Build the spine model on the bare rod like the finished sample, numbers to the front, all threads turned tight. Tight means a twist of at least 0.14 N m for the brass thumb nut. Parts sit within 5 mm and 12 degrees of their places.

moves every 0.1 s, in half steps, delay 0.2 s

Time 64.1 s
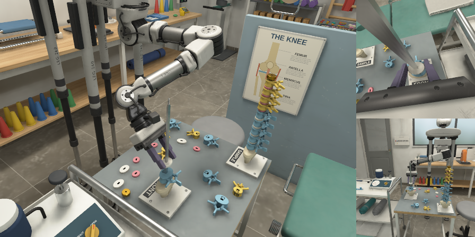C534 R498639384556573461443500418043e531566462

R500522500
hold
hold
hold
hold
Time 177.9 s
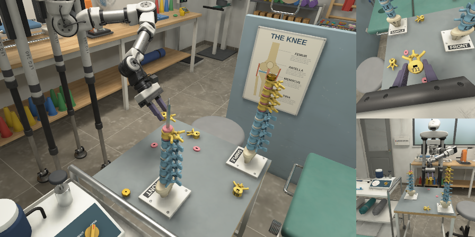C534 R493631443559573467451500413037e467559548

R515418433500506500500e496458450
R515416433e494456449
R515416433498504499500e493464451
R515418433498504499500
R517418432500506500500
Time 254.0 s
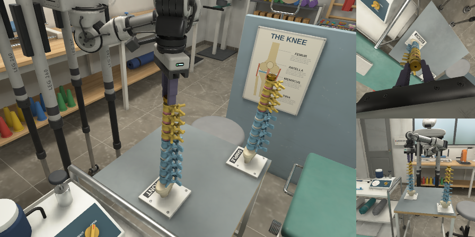C534 R496581385500600500484500599028e507543472

R500502500500620500500
R500502500500618500500e502506501
R500502500500618500500e497492501
R500502500501618498500
R500502500501610498510
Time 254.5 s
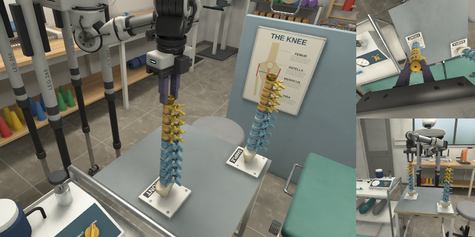C534 R496581385500600500580500560028e507543473

R500502500500570500507
R500502500500526500500
hold
hold
hold
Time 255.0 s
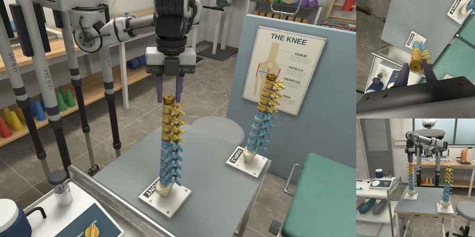C534 R496581385500600500599500511035e508546472

R500500500500452500500
R500500500500404500500
R500498500500384500500
R500498500500382500500
R500500500498380499500e488464511
R500500500498382499500
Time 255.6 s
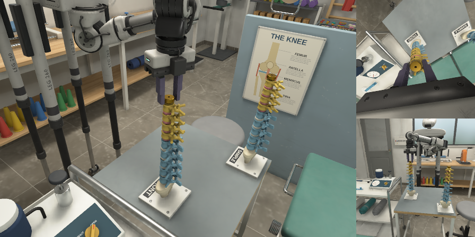C534 R496581385500600500572500570035e506541473

R500498500499382502500
R500500500499382502500e497488503
R500500500500382500500e498494499
R500500500500382500500e502506501
R500500500498382499500
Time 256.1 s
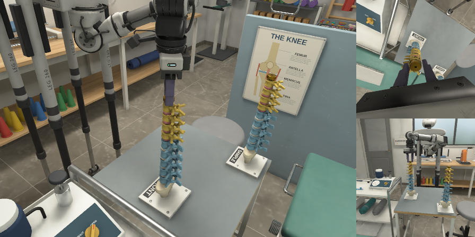C534 R496581385500600500471500596035e504535474

R500500500497382501500e501502503
R500498500499382502500e502504501
R500502500499382502500e500500500
R500500500500382500500e500500500
R500500500500382500500e500500500
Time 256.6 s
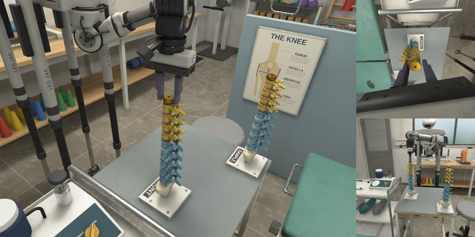C534 R496581385499600500402499518035e504535475

R500500500500382500500e503504499
R500500500500382500500
R500500500500382500500e501504498
R500500500500380500500
R500502500499382502500e502504501
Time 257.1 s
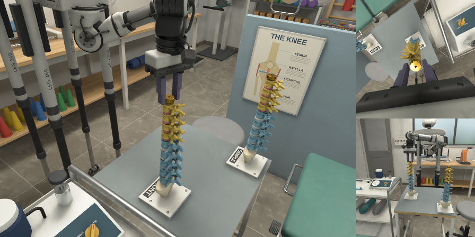C534 R496581385500600500438500421035e504534475

R500498500498382499500e502500501
R500500500500382500500e504510499
R500500500500382500500e499500496
R500500500499382502500
R500498500500390500487
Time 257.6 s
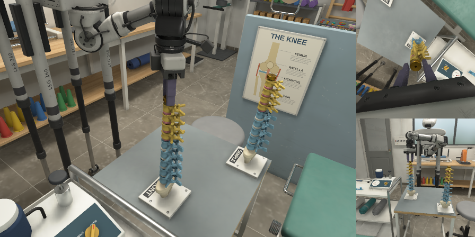C534 R496581385500600500541500409035e504535475

R500500500500430500500
R500500500500474500500
hold
R500500500500500500500
hold
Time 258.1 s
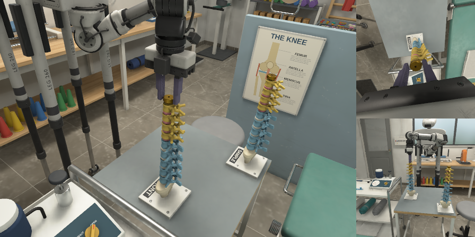C534 R496581385500600500587500451029e502530475

hold
hold
R500500500500548500490
R500500500500596500500
R500500500500616500500e517540493
R500500500500618500500
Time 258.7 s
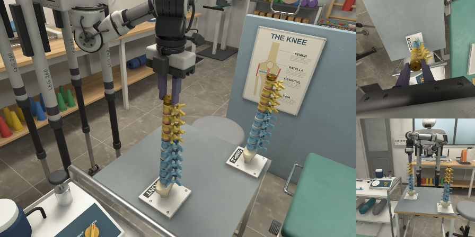C534 R496581385500600500566500425028e503533475

R500500500500618500500
R500500500501618498500
R500500500501618498500
R500500500500618500500
R500500500500618500500e503508499
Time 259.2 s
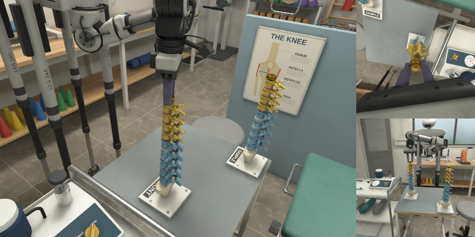C534 R496581385500600500464500407028e507542473

R500500500501618498500
R500500500501618498500e500500500
R500500500501618498500e497494501
R500500500501618498500
R500500500501618498500e500500500
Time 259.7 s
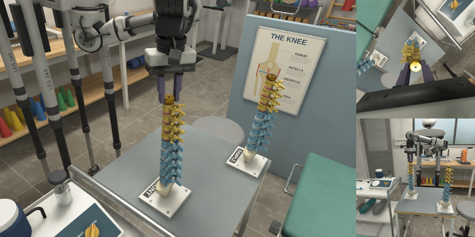C534 R496581385500600500401500488028e507543473

R500500500501618498500e498492499
R500500500501618498500
R500500500501618498500e499498502
R500500500501618498500e498494499
R500500500501618498500
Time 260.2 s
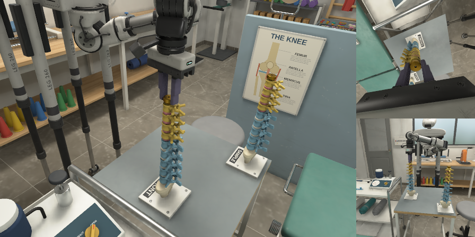C534 R496581385499600500443499582028e507544472

R500500500501618498500e499496502
R500500500500618500500
R500500500500618500500e501502504
R500500500500618500500e498494506
R500500500500618500500
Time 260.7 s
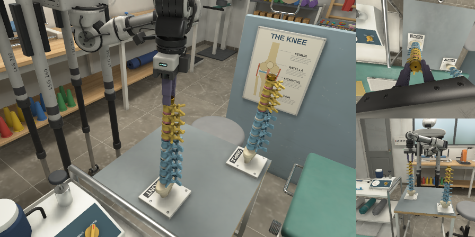C534 R496581385500600500546500589028e507544472

R500500500500618500500
R500502500500610500510
R500500500500570500507
R500500500500526500500
hold
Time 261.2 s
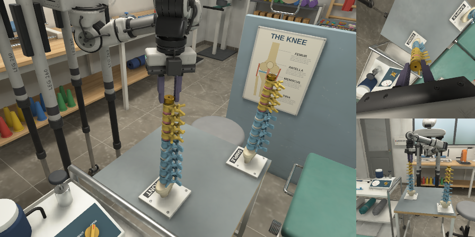C534 R496581385500600500599500514028e508548471

hold
hold
hold
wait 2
R500500500500452500500
R500500500500404500500
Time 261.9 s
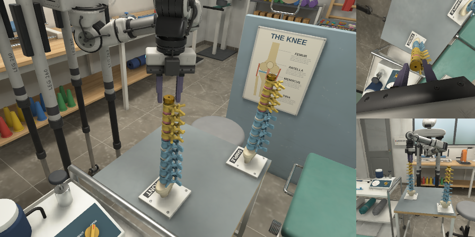C534 R496581385500600500599500513035e508548471

R500500500500384500500
R500500500500382500500e490466509
R500500500498382499500
R500500500498382499500
R500500500499382502500
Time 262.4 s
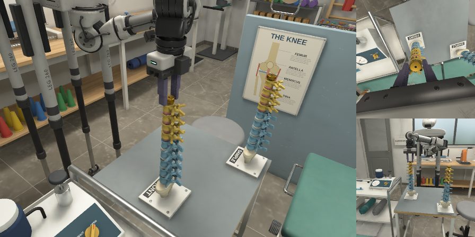C534 R496581385500600500543500590035e506540473

R500500500499382502500
R500500500500382500500e494486504
R500498500500384500500e497494501
R500500500497384501500e499498502
R500500500497382501500e500498500
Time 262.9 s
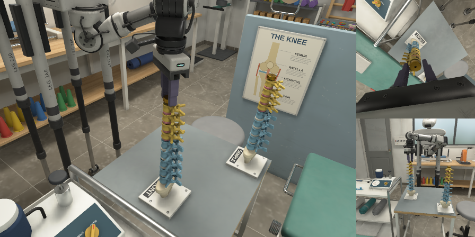C534 R496581385500600500441500581035e504535474

R500500500500382500500e502504501
R500500500500382500500e501504496
R498500499500382500500
R500500500499382502500e502504501
R500498500500382500500
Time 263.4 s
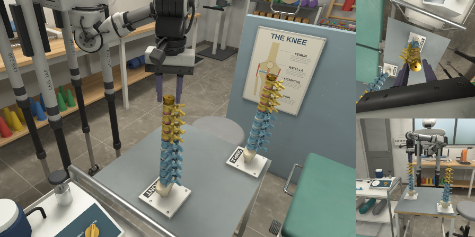C534 R496581385500600500401500485035e504534475

R500502500500382500500e503506499
R500500500498384499500
R500500500497384501500e502504501
R500498500500382500500e501502498
R500502500500382500500e503508497
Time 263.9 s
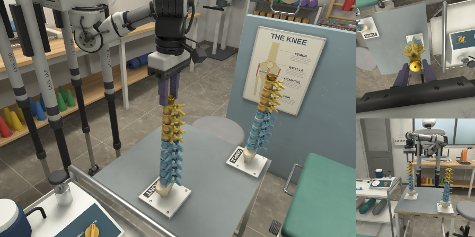C534 R496581385500600500467500406035e504534475

R500500500500382500500e500502500
R500500500499382502500
R500500500499382502500e498496499
R500500500500390500486e500500500
R500500500500430500500
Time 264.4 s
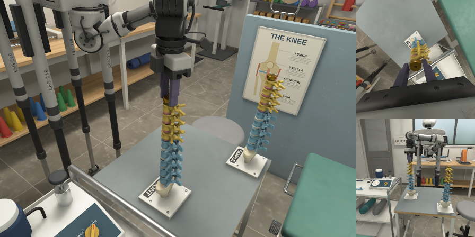C534 R496581385500600500568500427035e504534475

hold
R500500500500496500500
hold
hold
hold
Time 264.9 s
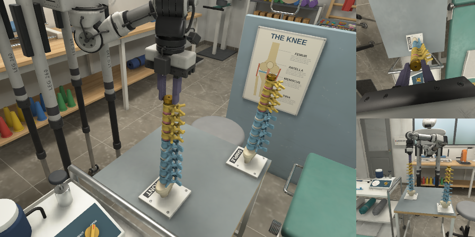C534 R496581385500600500587500451028e503533475

hold
R500500500500514500490
R500500500500532500500
R500502500500564500500
R500502500500594500500
R500502500500608500500
R500502500500610500500
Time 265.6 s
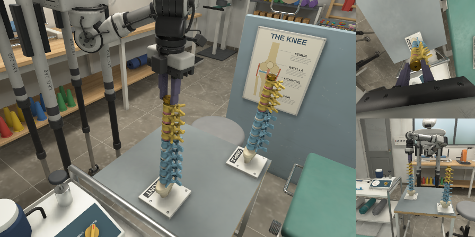C534 R496581385500600500558500418028e505537474

R500502500501610498500e511534491
R500502500501610498500
R500502500500610500500e504512495
R500502500500610500500e500498500
R500502500501610498500
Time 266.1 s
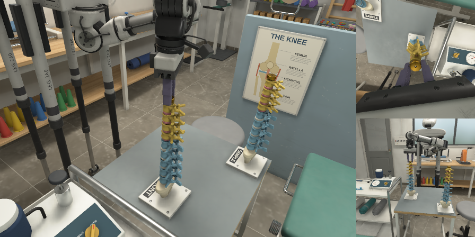C534 R496581385500600500471500404028e507543473

R500502500501610498500e501502498
R500502500501610498500e498494499
R500502500503610499500
R500502500503612499500e499500497
R500500500501612498500e497494501
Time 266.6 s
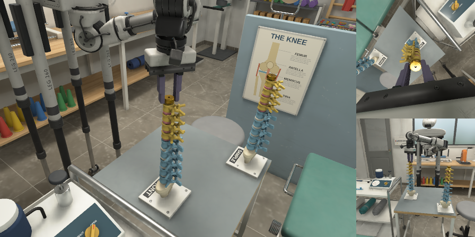C534 R496581385500600500401500484028e507544473

R500502500501610498500
R500500500501610498500e500500500
R500500500501610498500e499494502
R500500500501610498500
R500500500501610498500e500500500
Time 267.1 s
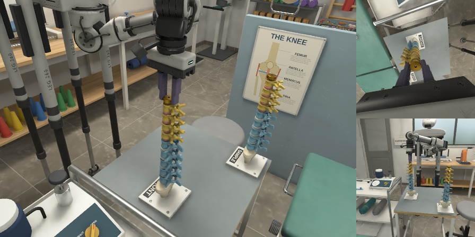C534 R496581385500600500435500576028e507544473

R500500500500612500500e498494506
R500500500500612500500
R500500500500610500500e499494504
R500500500500610500500
R500500500501610498500e503508499
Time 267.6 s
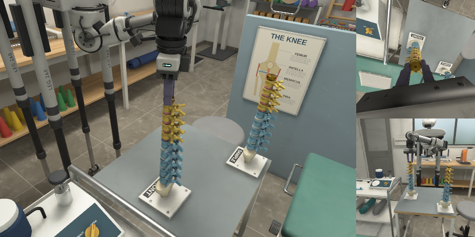C534 R496581385500600500531500595028e507544473

R500500500500610500500e499498502
R500500500500604500510e497490503
R500500500500468500507e502506501
hold
hold
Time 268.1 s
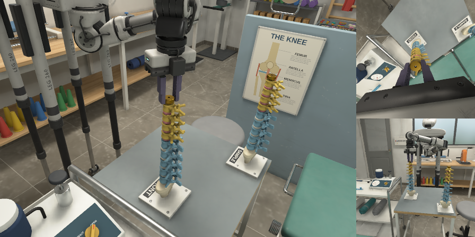C534 R496581385500600500583500556028e507544472

hold
hold
R500500500500510500486
R500500500501520498500
R500500500501524498500e497488503
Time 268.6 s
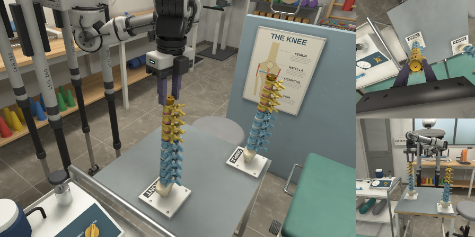C534 R496581385500600500572500570028e507545472

R500500500500524500500e494476506
R500500500500522500500
R500500500500524500490
R500500500500524500500
R500500500500522500500
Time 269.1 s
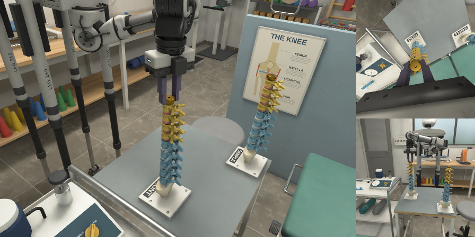C534 R496581385500600500584500554027e507542473

R500500500500516500500
hold
hold
R500500500500500500513
hold
hold
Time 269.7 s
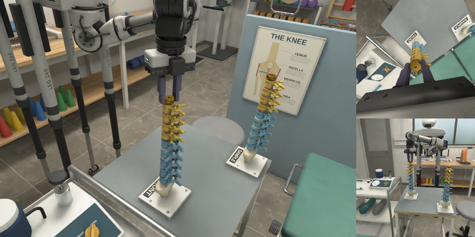C534 R496581385500600500589500545027e507543473

hold
R500496500500502500530
R497476501
R492454506
R469444521
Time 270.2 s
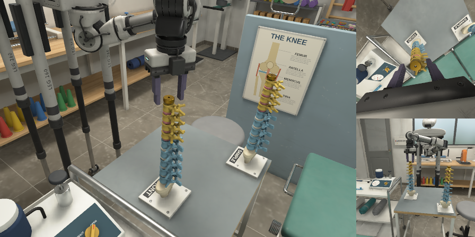C534 R496579385500600500590500544069e507542473

R445444538
R428454549
R420464553
R424474550
R432482544e490476528
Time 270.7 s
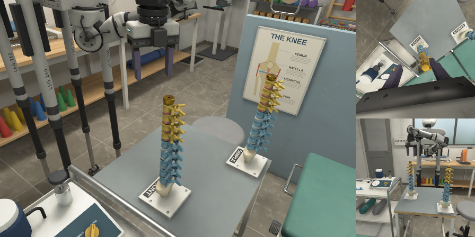C534 R482566395501600500590500544070e505535479

R448490535e492482523
R464496526
R480498514
hold
hold
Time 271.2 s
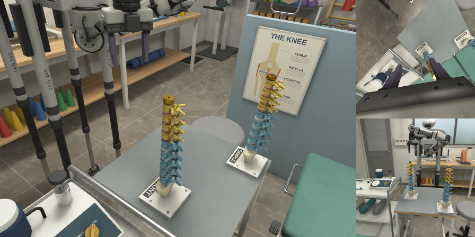C534 R470564403501600500590500544070e503531484

hold
hold
hold
hold
hold
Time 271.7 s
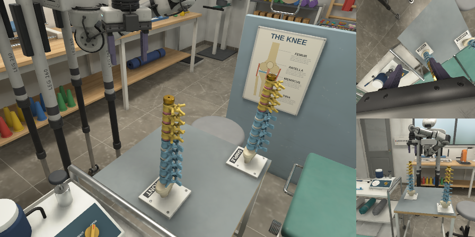C534 R470564403500600500590500544070e503531483

hold
hold
hold
hold
hold
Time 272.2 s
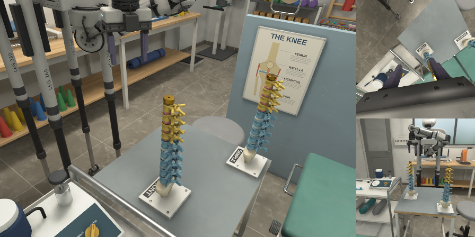C534 R470564403500600500590500544070e503531483

done
